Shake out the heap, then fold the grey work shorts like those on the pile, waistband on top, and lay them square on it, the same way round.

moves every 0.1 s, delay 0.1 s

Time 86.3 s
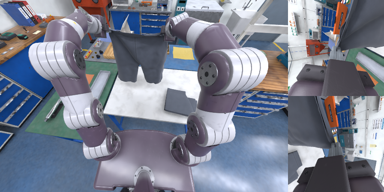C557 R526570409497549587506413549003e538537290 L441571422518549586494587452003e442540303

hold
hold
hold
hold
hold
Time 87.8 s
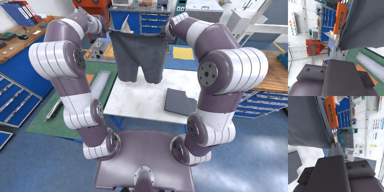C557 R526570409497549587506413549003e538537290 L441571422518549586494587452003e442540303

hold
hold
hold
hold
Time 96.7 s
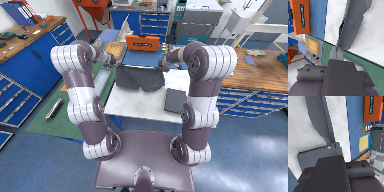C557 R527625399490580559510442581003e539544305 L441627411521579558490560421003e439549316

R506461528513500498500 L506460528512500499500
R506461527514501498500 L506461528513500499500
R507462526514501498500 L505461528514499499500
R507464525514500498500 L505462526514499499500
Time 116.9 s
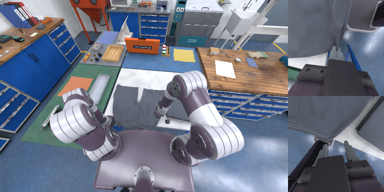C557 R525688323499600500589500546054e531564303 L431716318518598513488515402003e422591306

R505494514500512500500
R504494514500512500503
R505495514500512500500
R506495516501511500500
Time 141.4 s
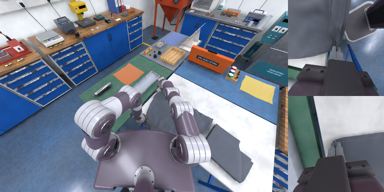C557 R546717412521594527579500438006e538626337 L496716317522598500435515425003e478591309

R507479493499500499500 L501492499501513500500
R508477492 L501491498501515500500
R508476492499501499500 L501490498501517501500
R509475491 L501490497500517501500
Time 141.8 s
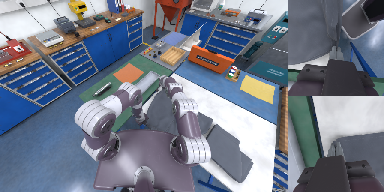C557 R549708409522594526579499438006e539612337 L497712317521598497419516443003e479586311

R511475490499500499500 L502489498500518500500
R512475490498500498500 L502489497501519500500
R512475490 L502489497501520500500
R512475489500501499500 L502489496502524499500
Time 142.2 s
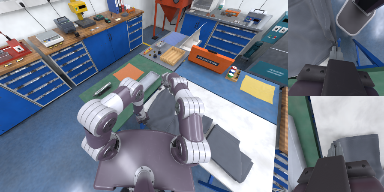C557 R554697406524594525579496438006e542600335 L498707316519598492407516468003e481581313

R512476489501501500500 L502489496503528498500
R513477488501501500500 L503489496503529497500
R514478488501500500500 L504489495503528497500
R513480488501500500500 L505490495503527498500
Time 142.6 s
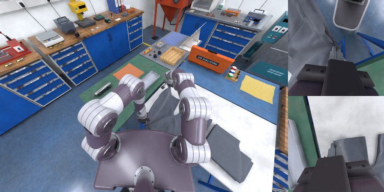C557 R559688402524593526578497437006e544591332 L499703316518598489402519504003e481578313

R513481488501501500500 L505491496503526498500
R513483489501501500500 L504492495503524498500
R511485490501500500500 L504491495503521498500
R510487491501500500500 L503492495502518498500
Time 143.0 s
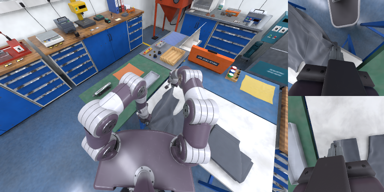C557 R565681397524593528578499437006e547582327 L501699314517598487412521543003e483574311

R508489492 L502494496502515499500
R504493495 L501497498501509500500
L499499498500503500500
hold
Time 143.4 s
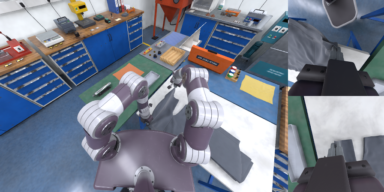C557 R568677394523593529578500437006e549578325 L503697313515598487424520561003e484572310

L499499499
hold
hold
hold
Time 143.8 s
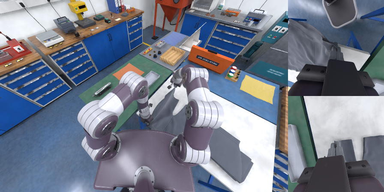C557 R568677394524593529578500437006e549578324 L503697313516598487424521561003e484572310

hold
L498500499
L497500499
hold
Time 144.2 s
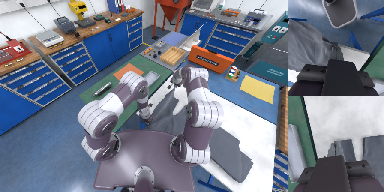C557 R568677394524593529578500437006e549578325 L503697313516598487424521561003e484572310

hold
hold
B498498500
B493491499
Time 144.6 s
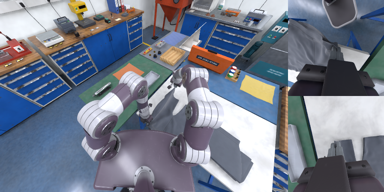C557 R568677394524593529578500437006e549578325 L502697313516598487424521561003e484572310

B486481498
R503498497 B479471496
B473463495
B467457495
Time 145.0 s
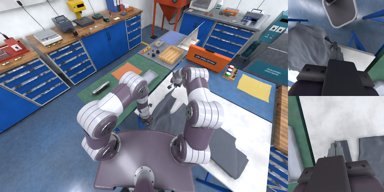C557 R569677393524593529578499437006e553578321 L503697312516598486424521561003e488572307

B464453494
B462450493
B462450493
B464452494
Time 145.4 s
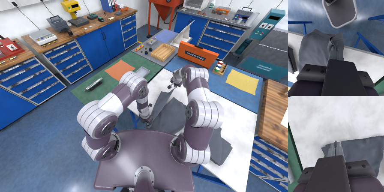C557 R568677394524593529578500437006e549578324 L502697313516598487424521561003e484572310

B468456495
B471462495
B477470496
B484478497
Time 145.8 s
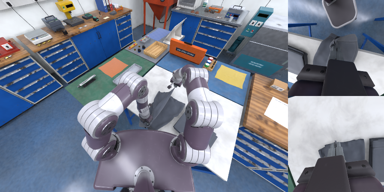C557 R568677395523593529578500437006e548578326 L501697314515598487424520561003e482572311

B492489499
hold
hold
hold
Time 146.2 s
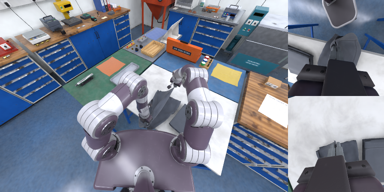C557 R567677395523593529578500437006e548578326 L501697314515598487424520561003e482572311

hold
hold
hold
hold
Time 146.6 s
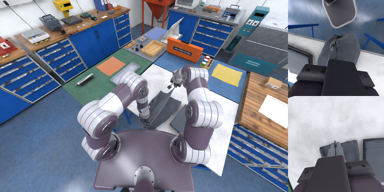C557 R568677394524593529578500437006e549578324 L502697313516598487424521561003e484572310

hold
hold
hold
hold
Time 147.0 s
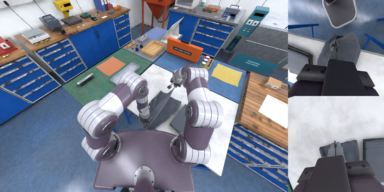C557 R568677394524593529578500437006e549578324 L502697313516598486424521561003e484572310

hold
hold
R502503496501500501500 L500500498501505499500
R505508492501499503500 L501501497501510499500
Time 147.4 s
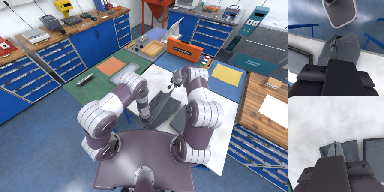C557 R568677394524593529578500437006e549578325 L502697313516598487424521561003e484572310

R507510490502499504500 L501502496502513499500
R509512490502499504500 L502502496502514498500
R509514489502499505500 L502503496502516497500
R508516488502498506500 L501504496503518497500
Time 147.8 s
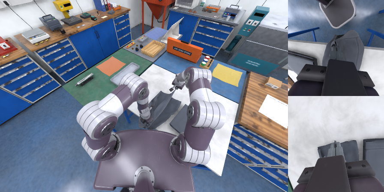C557 R572682390517593532579506438006e554579324 L503698312515598486439520577003e484574308

R507517488502498506500 L501504496503519497500
R508518488502498506500 L501504495503520497500
R508518489503498507500 L501505495503520497500
R508519490503499507500 L501505496503521497500
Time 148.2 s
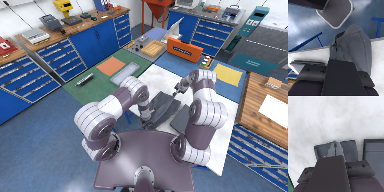C557 R576691385507594535579516441006e561582324 L504701310516598486466519592003e484577306

R506518491502499505500 L501505496503521497500
R505519491502499505500 L500506496503522497500
R505519492502499505500 L499506496503522497500
R504519492501499504500 L500507496503522497500
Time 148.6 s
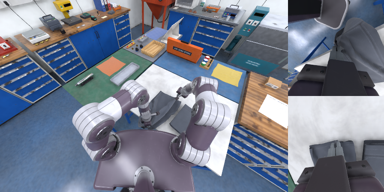C557 R579699382500593537578523442006e564590320 L505703309515598485494516599003e483579305

R503518492501500504500 L500507497503521497500
R503517493501500504500 L499506497503519498500
R502515494501499504500 L499505497503517498500
R502514495501500503500 L499506498502516498500
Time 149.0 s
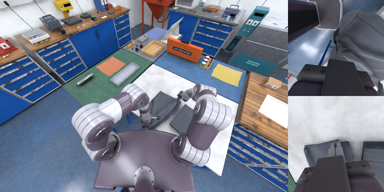C557 R581708379493592539577530443006e568602317 L505707308514598485529510595003e483583303

R501512496502500502500 L499505498502514498500
R500510497501500502500 L499504498502512498500
R500505498 L499502498
L499500498500502500500
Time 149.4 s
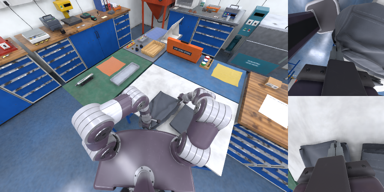C557 R582714378489591540576533444006e569606316 L505709307514598485547507588003e483585303

hold
hold
hold
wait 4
R500501499 L499501498
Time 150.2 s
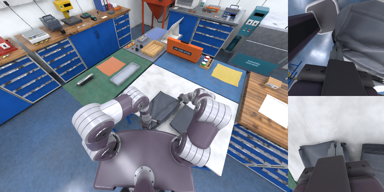C557 R582714378489591540576534444006e569607316 L505709307514598485548507587003e483586303

R501504498 L499502497
R501504498 L500502498
R501503498 L500502498
R501501499 L500502498
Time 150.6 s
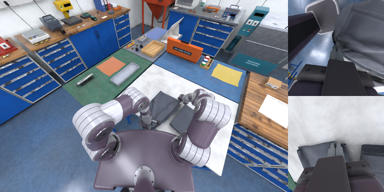C557 R583716377489591540576534444006e570608316 L505710306514598484548507587003e483587302

R501500500 L500502499
R501500500 L500502500
R502500501 L501501501
R502499502 L502501502
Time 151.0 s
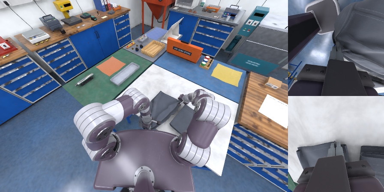C557 R583716378489591540576534444006e570609316 L506711307514598484548507587003e484588302

R503499503 L502501502
R504499504 L502501502
R504499504 L502501503
R504499506 L503501504
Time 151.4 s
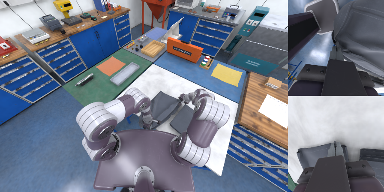C557 R585716379489591539576534444006e571610317 L507712308514598484548507587003e485589303

R504499506 L503501505
R504499506 L503501506
R504499507 L503500506
R502499504 L502500503
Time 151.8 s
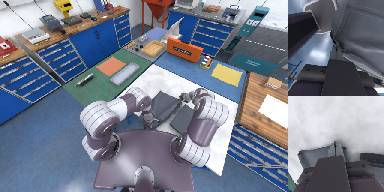C557 R587716383489591539576534444006e573611319 L509713311514598484548507587003e486590306

hold
hold
hold
hold
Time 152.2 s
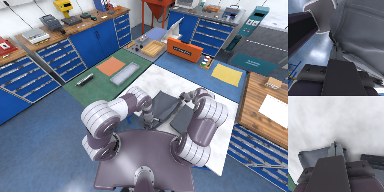C557 R588716383489591540576534444006e573611319 L509713311514598485548507587003e486590306

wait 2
R500497500500500500508
R500494499500500500523
R499494499
R498495498
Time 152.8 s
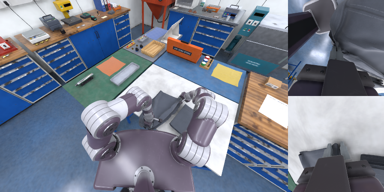C557 R588715383489591539575534444029e573610319 L509713311514598484548507587003e486590306

R496497496
R495498494
R494498492
R494499491500500500504
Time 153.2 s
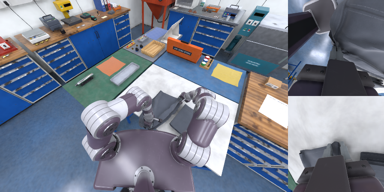C557 R587714382489591540576534444029e572609318 L509713311514598484548507587003e486590306

R496500494
R497501497500500500497
R498503498
R499505499500500500497
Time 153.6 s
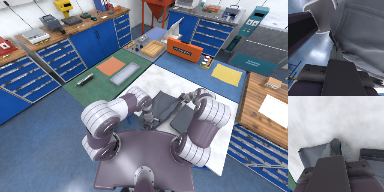C557 R585715380489591540576534444030e571609317 L509713311514598485548507587003e486590306

R499503499
hold
hold
hold
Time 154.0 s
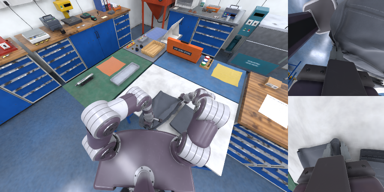C557 R585716380489591540576534444030e572609317 L509713311514598485548507587003e486590306

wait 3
R499501499
R499502500
R500502500
R500502501
R502502503
R502502503
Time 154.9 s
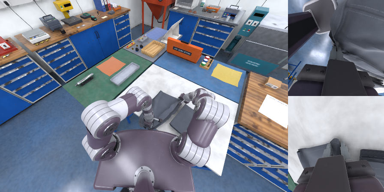C557 R586716380489591539575533444030e572610318 L509713311514598485548507587003e487590306

R503502504
R505502505
R506502506
R506501507
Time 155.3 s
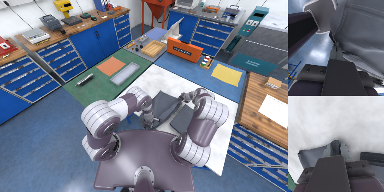C557 R587716382489591539575533444030e573610319 L509713311514598485548507587003e487590306

R507502509
R507502509
R505502505
hold
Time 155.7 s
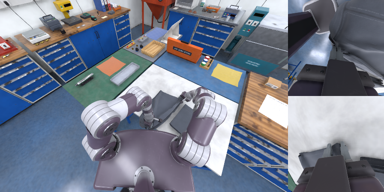C557 R590716385489591539575534443030e575612321 L510713311514598485548507587003e487590306

hold
hold
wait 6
R501502502 L500500499
R503501504 L501501498
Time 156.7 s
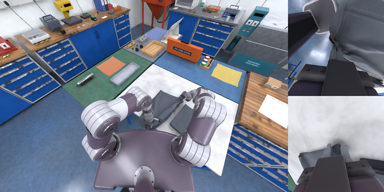C557 R591716386489591539575534443030e575612321 L510713311514598485548507587003e487590306

R503501505 L501501497
R503502504 L501500497
R503502504 L501500497
R504501504 L501501497
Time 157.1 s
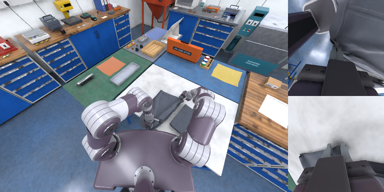C557 R592716387489591539575534443030e576613322 L510713310514598485548507587003e487590306

R504501505 L501501498
R504502504 L502501498
R503501504 L502501497
R503501504 L501501497
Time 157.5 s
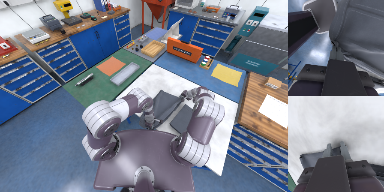C557 R594716389489591539575534443030e577615323 L511714309514598485548507588003e488591305

L500500498
hold
R501501501
hold
hold
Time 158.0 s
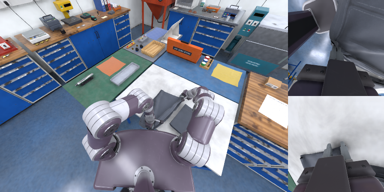C557 R594716390489591539575534443030e577615323 L511714309514598485548507587003e488591305

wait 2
R501498501501500500505 L499500499500500500514
R502493501501500500503 L499500499500500500509
R502490500 L499499499
R501487500 L499499498500500500508
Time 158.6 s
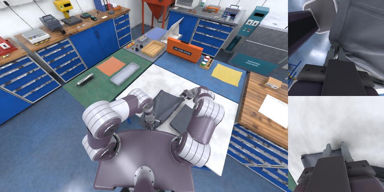C557 R595714390488591540575534444033e577613322 L511714309514598484548507588012e488591304

R500486500
R500486499500499500504 L498499498500500500511
R500487499
R499488499500499499509 L499498500500500499504
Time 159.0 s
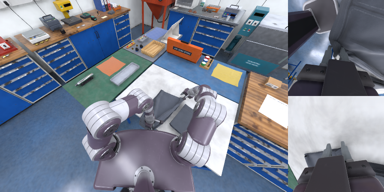C557 R595709390488591540576534444037e577609322 L511714308514598484548507587029e488591304

R497488498498495497500 L499491500
R494489495496490496505 L498483501501500500503
R488488492494486494500 L497475502
R481488488493483493506 L497471503500498500504
